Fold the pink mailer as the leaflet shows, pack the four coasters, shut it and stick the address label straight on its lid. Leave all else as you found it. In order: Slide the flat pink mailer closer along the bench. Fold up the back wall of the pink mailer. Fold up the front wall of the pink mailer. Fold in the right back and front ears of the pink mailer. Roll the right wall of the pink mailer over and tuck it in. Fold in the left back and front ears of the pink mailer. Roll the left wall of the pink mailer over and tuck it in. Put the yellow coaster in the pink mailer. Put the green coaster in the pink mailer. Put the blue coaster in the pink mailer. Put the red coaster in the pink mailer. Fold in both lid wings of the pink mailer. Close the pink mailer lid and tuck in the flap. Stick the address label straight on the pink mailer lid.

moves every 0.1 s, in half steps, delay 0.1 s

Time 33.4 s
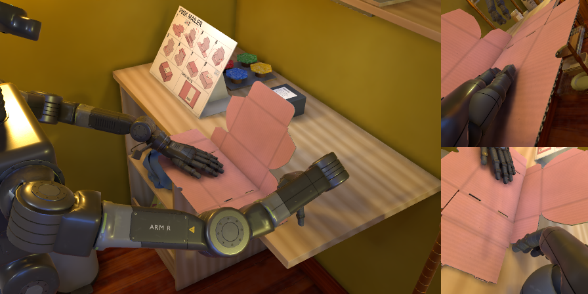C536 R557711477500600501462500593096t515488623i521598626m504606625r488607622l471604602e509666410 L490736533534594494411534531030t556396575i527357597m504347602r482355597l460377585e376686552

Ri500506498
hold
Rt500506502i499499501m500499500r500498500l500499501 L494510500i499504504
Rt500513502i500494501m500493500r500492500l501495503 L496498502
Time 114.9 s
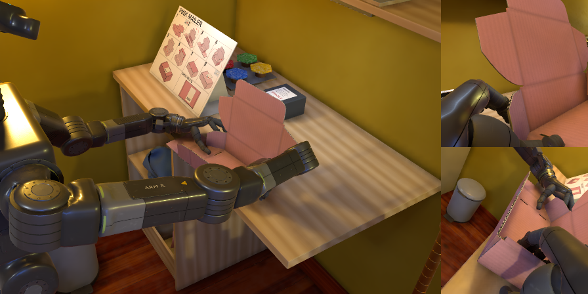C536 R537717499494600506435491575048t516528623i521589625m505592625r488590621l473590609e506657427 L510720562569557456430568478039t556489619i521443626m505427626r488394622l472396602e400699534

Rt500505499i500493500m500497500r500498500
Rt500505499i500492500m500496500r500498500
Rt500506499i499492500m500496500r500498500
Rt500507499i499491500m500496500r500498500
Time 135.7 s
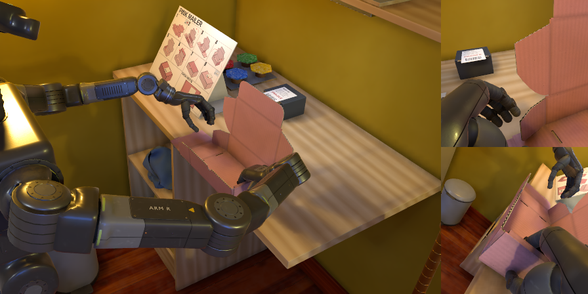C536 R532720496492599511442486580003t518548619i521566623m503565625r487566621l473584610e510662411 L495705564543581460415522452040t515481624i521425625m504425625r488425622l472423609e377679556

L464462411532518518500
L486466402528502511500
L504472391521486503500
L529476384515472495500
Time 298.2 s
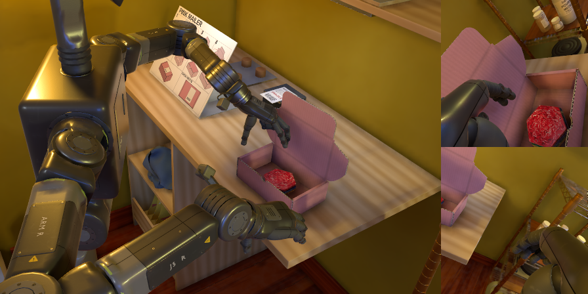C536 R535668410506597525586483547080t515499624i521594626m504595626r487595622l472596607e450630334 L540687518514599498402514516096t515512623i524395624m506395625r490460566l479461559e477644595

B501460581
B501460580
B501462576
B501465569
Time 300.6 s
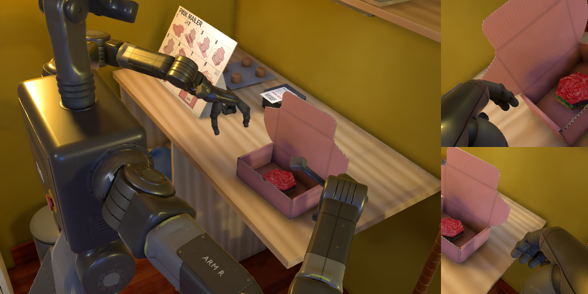C536 R569673440483592536565483574058t515511624i521583625m504583625r487584622l473586610e528636331 L518686536521597488408516464073t515496624i524410626m506406625r490460566l479461559e415644569

R577544588524514530500t500510500i500495500m500498500r500494500l500495500 L493494571461486484500t500487500i500511500m500512500
R577542588524514530500t499500500i500498500m500498500r500498500l500499500 L494494570461484481500t500495500i500505500m500512500
R576542586524516530500t500503500i500495500m500495500r500496500l500496500 L497498567462484482500t500497500i500505500m500505500
R570536578524516530500t500502500e536548580 L504500565462484482500t500498500i500504500m500505500
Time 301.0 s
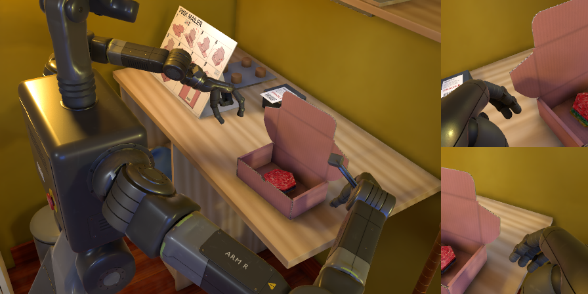C536 R583681457469580551574487566047t515516625i521577625m504579625r487578622l473580609e540648346 L518685549534588467414515452047t515484624i524422625m506421625r490460566l479461559e403643569

R563532564524516530500t501513498i500494499 L512504559462484482500t500497500m500504500
R555524552524516530500t502529493i500486498m500494499 L520506550462484482500t500492499i499504499m500506499r500500499
R551522548526516531500t500503500i500498500m500499500 L527512542462484482500t500499500i500501500m500501500r500499500
R548520545526516531500t499489502i500505501 L535512536462484482500i500499500r500500501
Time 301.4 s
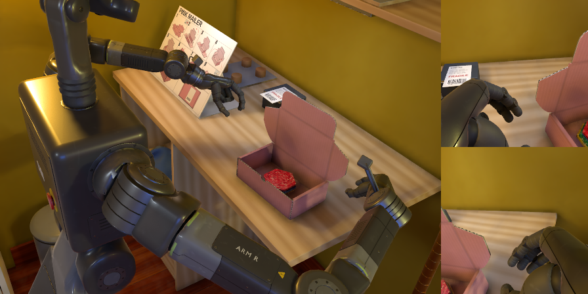C536 R594686470460564566582493557019t516535621i521567624m504572625r487575622l473577609e546657361 L521686559547573451421511440037t515478624i523427625m506427625r490460566l479461559e400643568

R545520540524514530500 L540516533462484482500r500500501
R530514527515510519500t500492501 L546516533462484482500
L543518530464486484500
L529510518475490489500
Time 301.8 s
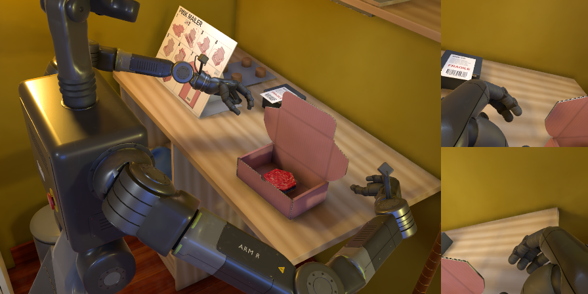C536 R602689477456547576587500550039t515520624i521574625m504574625r487575622l473577609e547665373 L530688566560554440428503431040t515481624i524425625m506425625r490460566l479461559e405649568

R497496497
hold
L497498497
hold
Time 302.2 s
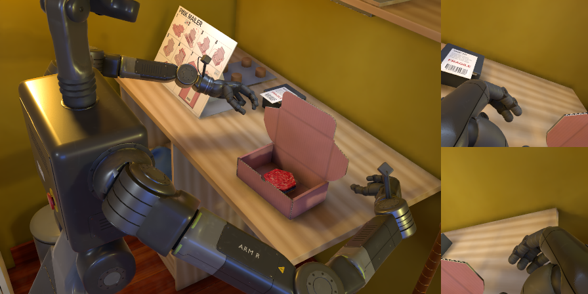C536 R602689477456548576587500550040t515520624i521574625m504574625r487575622l473577609e547665373 L532689567563547438430500428040t515481624i524425625m506425625r490460566l479461559e408654567

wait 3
R499496499 L498498496
hold
L498498496
hold
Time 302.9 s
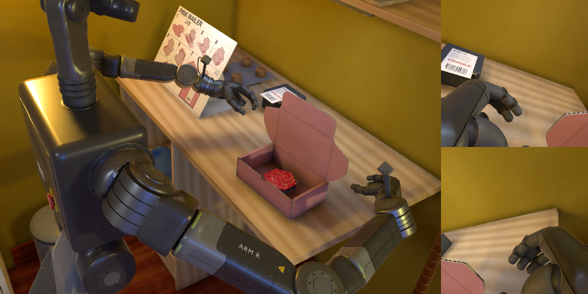C536 R602689478456548576587500550040t515520624i521574625m504574625r487575622l473577609e547665373 L532689567563547438430500428040t515481624i524425625m506425625r490460566l479461559e408654567

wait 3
Le500510497
Le498524493
Le498536487
Le499540486
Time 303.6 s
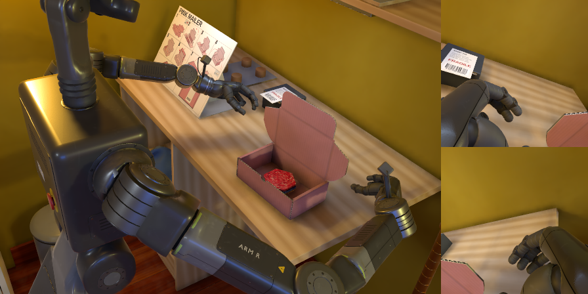C536 R602689478456548576587500550040t515520624i521574625m504574625r487575622l473577609e547665373 L532689567563547438430500428040t515481624i524425625m506425625r490460566l479461559e408656566

L500496497e499542483
Le500546482
Le502546480
Le504550477
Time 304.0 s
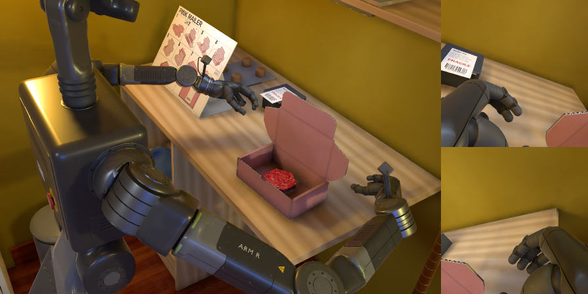C536 R602689478456548576587500550040t515520624i521574625m504574625r487575622l473577609e547665373 L532689567563547438430500428040t515481624i524425625m506425625r490460566l479461559e408664563

Le505540480
hold
L499498499
hold
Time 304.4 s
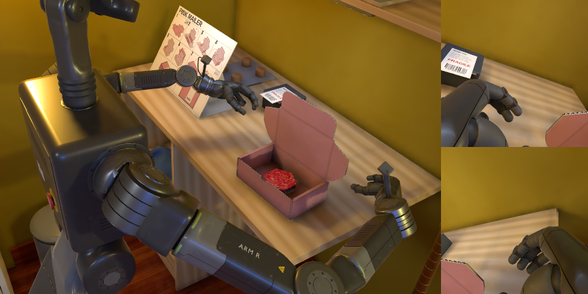C536 R602689478456548576587500550040t515520624i521574625m504574625r487575622l473577609e547665373 L532689567563547438430500428040t515481624i524425625m506425625r490460566l479461559e408671560

hold
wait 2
Re494520510
Re487534515
R499498499e486540519
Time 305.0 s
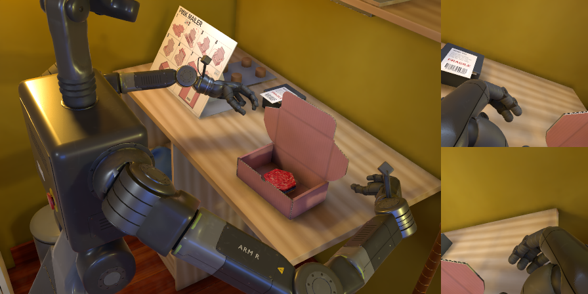C536 R602689478456547576587500550040t515520624i521574625m504574625r487575622l473577609e546668374 L532689567563547438430500428040t515481624i524425625m506425625r490460566l479461559e408671560

Re486536519
Re486536522
hold
hold
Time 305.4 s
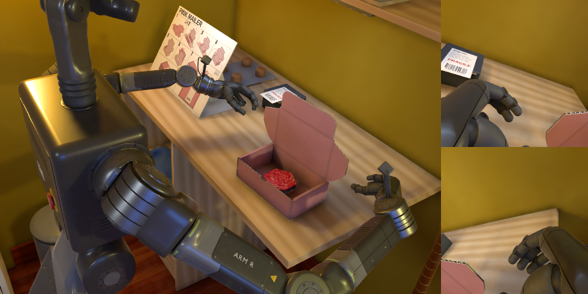C536 R602689478456547576587500550040t515520624i521574625m504574625r487575622l473577609e544673377 L532689567563547438430500428040t515481624i524425625m506425625r490460566l479461559e408671560

hold
R497498503503498500500t500501500i500499500r500499500 L501498496500502500500t500499500m500501500
R487502526504490501500t500506500i500495500m500496500r500494500l500496500 L522504482499510499500t500495500i500505500m500505500
R475508552504480504500 L545508468497520497500
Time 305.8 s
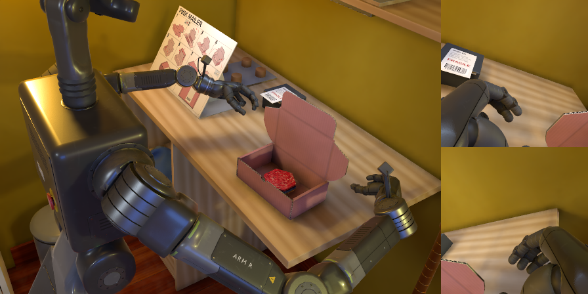C536 R601689479455546576586500551037t515521624i521573625m504573625r487573622l473576609e543675379 L533689566562547437429500430038t515479624i524427625m506427625r490460566l479461559e409672560

R466508566504478504500t500505500i500495500m500496500r500494500l500496500 L557510454496524496500t500495500i500505500m500505500
R465506560503484503500t500504500i500495500m500496500r500494500l500495500 L553506456497518497500t500496500i500505500m500505500
R467500549t500504500i500495500m500496500r500494500l500495500 L541502454499510499500t500496500i500505500m500505500
R468498539t500504500i500495500m500496500r500494500l500495500 L531496456t500496500i500505500m500505500
